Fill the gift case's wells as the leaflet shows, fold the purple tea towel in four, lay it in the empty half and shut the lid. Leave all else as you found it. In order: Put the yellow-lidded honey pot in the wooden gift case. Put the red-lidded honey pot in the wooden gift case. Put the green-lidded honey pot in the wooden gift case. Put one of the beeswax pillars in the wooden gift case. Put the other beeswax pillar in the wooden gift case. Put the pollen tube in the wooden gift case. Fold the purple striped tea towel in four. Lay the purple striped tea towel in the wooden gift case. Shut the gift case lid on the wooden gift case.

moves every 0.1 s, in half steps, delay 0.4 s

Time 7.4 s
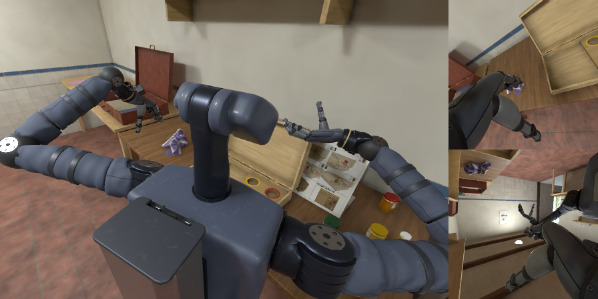C531 R570560416465444575411545492096t515488623i521606624m504606625r487607622l472604602e630598311 L427585444500600500453500412096t515512623i521394624m504394625r487393622l472396602e368571368

R623582454445544591500
R607588444448544585500
R589586436452546580500
R571584429454546576500
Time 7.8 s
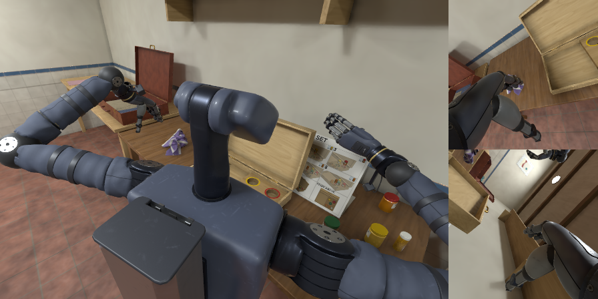C531 R607573414524487596405475520096t515488623i521606624m504606625r487607622l472604602e626596287 L427585444500600500453500412096t515512623i521394624m504394625r487393622l472396602e368571367

R554580426458544571500
R537572425464544565500e464438464
R525562426467544558500
R513556429468540550500
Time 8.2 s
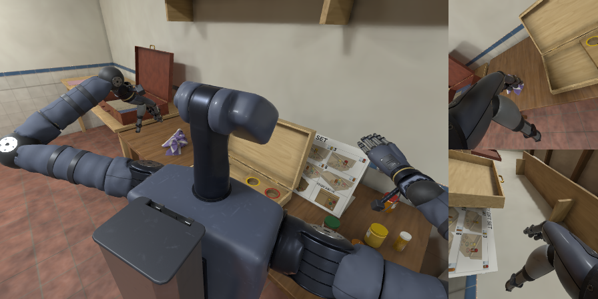C531 R628592402544540581443443559096t515488623i521606624m504606625r487607622l472604602e619587270 L427585444500600500453500412096t515512623i521394624m504394625r487393622l472396602e368571367

R505546435474536544500e470448484
R499538441477534537500e473450492
R495532448478528532500e478458496
R493524457482524527500e481464501
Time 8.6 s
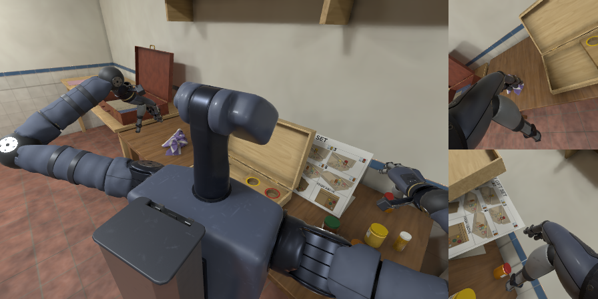C531 R637611382533583545503451587096t515488623i521606624m504606625r487607622l472604602e611574261 L426585444500600500453500412096t515512623i521394624m504394625r487393622l472396602e368571367

R494518466484520520500e487472502
R493512476490514514500e489480502
R496508486494510509500
R500504493
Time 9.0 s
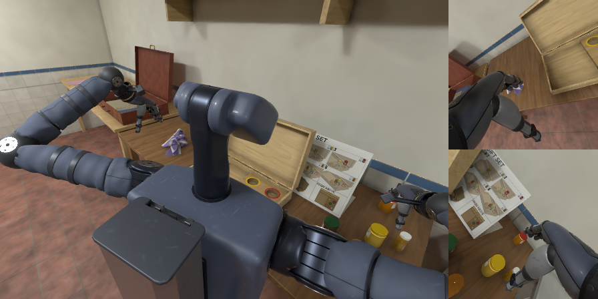C531 R636620368516596523536472589096t515488623i521606624m504606625r487607622l472604602e605563259 L426585444500600500453500412096t515512623i521394624m504394625r487393622l472396602e368571367

R501500497
hold
hold
hold
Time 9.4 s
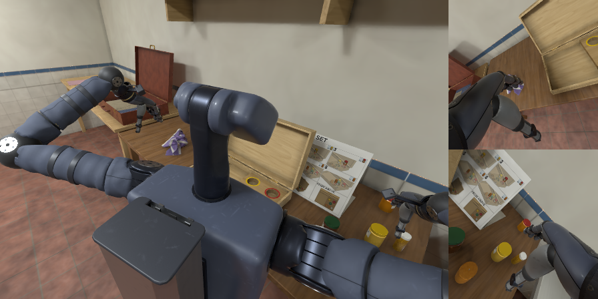C531 R635623363508598516547482587096t515488623i521606624m504606625r487607622l472604602e602558259 L426585444500600500453500412096t515512623i521394624m504394625r487393622l472396602e368571367

Rr500499500
Ri501500500m501500500r500480501l501492504
Ri502500500m502500500r501448487l503463506
Ri502500500r502437457l507439486
Rr502458447l506447460
Rr502486461l505474456
Rr501499487
